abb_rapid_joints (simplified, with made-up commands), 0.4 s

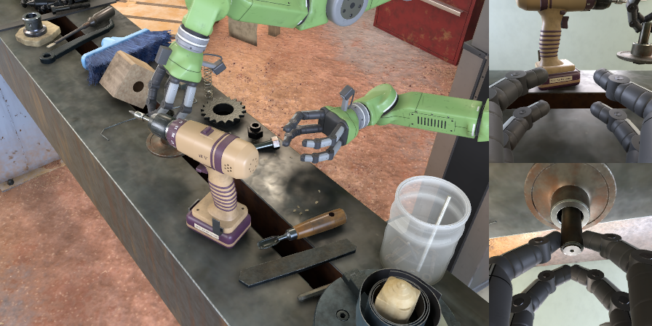R joints -1 23 48 40 147 100 63, 733 -192 1033, 46 -2 -89, 4 100 0, 13, tips 18 -13 147, 18 16 146, -18 5 145, -18 -5 145. L joints -58 -15 24 73 -74 -76 -150, 499 -48 967, 99 10 3, 10 -99 -2, 41, tips 19 29 147, 18 -29 146, -18 -29 147, -18 29 147. Torso joints 774. Camera 994 608 1627, -37 -65 -66, -87 49 0
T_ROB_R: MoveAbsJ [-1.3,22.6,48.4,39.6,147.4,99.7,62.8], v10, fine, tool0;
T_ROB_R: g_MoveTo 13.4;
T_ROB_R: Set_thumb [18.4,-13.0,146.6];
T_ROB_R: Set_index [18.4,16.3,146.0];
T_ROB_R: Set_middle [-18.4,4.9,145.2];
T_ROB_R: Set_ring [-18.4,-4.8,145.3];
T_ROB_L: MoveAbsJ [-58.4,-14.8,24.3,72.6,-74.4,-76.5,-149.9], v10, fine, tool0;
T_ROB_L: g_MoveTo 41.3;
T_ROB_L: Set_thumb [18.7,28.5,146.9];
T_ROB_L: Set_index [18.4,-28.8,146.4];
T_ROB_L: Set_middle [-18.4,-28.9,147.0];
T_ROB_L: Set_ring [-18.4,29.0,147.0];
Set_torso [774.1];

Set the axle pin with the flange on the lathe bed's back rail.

T_ROB_R: MoveAbsJ [0.7,32.0,36.5,34.0,153.6,88.2,64.3], v150, fine, tool0;
T_ROB_R: g_MoveTo 0.2;
T_ROB_R: Set_thumb [18.4,10.2,134.6];
T_ROB_R: Set_index [18.4,-16.0,128.9];
T_ROB_R: Set_middle [-18.4,-24.3,125.9];
T_ROB_R: Set_ring [-18.4,25.0,126.4];
T_ROB_L: MoveAbsJ [-58.5,-14.9,24.3,72.8,-74.4,-76.7,-149.7], v10, fine, tool0;
T_ROB_L: g_MoveTo 41.6;
T_ROB_L: Set_index [18.4,-29.0,146.2];
T_ROB_L: Set_middle [-18.4,-28.2,146.6];
T_ROB_L: Set_ring [-18.4,28.3,146.5];
